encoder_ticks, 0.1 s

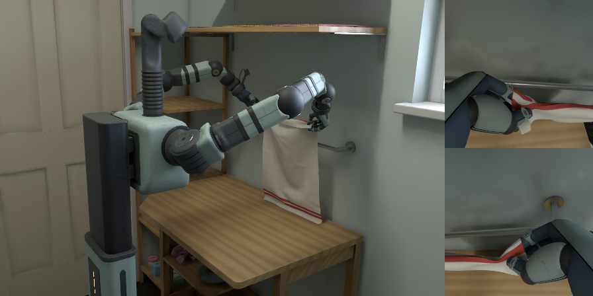R joints 127 35 64 73 44 -34 12, 623 -124 420, -7 84 -54, 86 -22 -46, 0, tips 13 40 101, 18 47 104, 4 48 104, -11 44 102. L joints 126 39 67 70 49 -35 5, 622 158 426, -7 -84 -53, -86 -22 46, 0, tips 14 -40 102, 18 -49 106, 3 -37 103, -10 -38 102. Torso joints 737. Base. Camera -530 -1229 726, 55 80 -25, 82 -57 1
3493,2446,2774,2876,2549,1664,2188,0,13,40,101,18,47,104,4,48,104,-11,44,102,3482,2488,2810,2847,2606,1644,2109,0,14,-40,102,18,-49,106,3,-37,103,-10,-38,102,737,0,0,2048

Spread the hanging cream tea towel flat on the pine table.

3496,2470,2777,2923,2554,1682,2200,0,15,53,95,17,38,100,4,45,103,-11,45,102,3481,2515,2817,2896,2607,1663,2121,0,15,-55,94,17,-36,100,4,-34,102,-10,-38,102,737,0,0,2048
